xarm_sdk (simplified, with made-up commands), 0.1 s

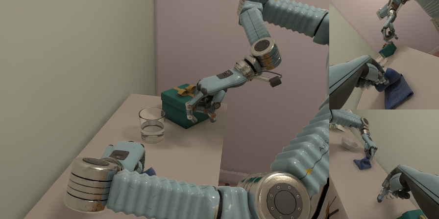R 420 151 122, 5 4 -100, 78 62 7, 15, tips 17 61 127, 16 115 127, 7 70 81, -9 63 72, -20 61 62. L 493 398 66, 6 -18 -98, -29 94 -19, 0, tips 19 -82 125, 19 -101 128, 7 -70 79, -10 -65 58, -22 -63 51. Camera 204 830 513, 40 -79 -46, -89 -45 0
right.set_servo_cartesian([420.2, 150.8, 121.7, 176.1, 0.0, 128.1])
right.set_gripper_position(118)
right.move_thumb(17.0, 61.2, 127.4)
right.move_index(16.4, 115.2, 127.3)
right.move_middle(6.7, 70.1, 81.4)
right.move_ring(-9.5, 63.1, 71.8)
right.move_little(-20.3, 60.7, 62.4)
left.set_servo_cartesian([492.7, 398.2, 65.6, -168.9, 0.2, -162.8])
left.set_gripper_position(0)
left.move_thumb(18.8, -82.2, 125.4)
left.move_index(19.2, -100.7, 128.3)
left.move_middle(6.8, -69.6, 78.6)
left.move_ring(-10.0, -64.6, 57.8)
left.move_little(-22.2, -62.5, 51.1)

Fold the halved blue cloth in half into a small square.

right.set_servo_cartesian([420.3, 150.6, 121.8, 176.2, 0.0, 128.1])
right.set_gripper_position(102)
right.move_thumb(16.4, 62.7, 127.3)
right.move_index(16.5, 115.6, 127.5)
right.move_middle(6.9, 69.0, 81.4)
right.move_ring(-9.6, 63.1, 71.5)
right.move_little(-19.7, 60.8, 62.7)
left.set_servo_cartesian([490.0, 410.5, 52.5, -167.0, -0.1, -163.6])
left.move_thumb(18.0, -101.1, 117.1)
left.move_index(21.3, -76.4, 120.0)
left.move_middle(6.8, -68.1, 75.6)
left.move_ring(-10.3, -64.6, 58.0)
left.move_little(-21.2, -61.8, 51.0)
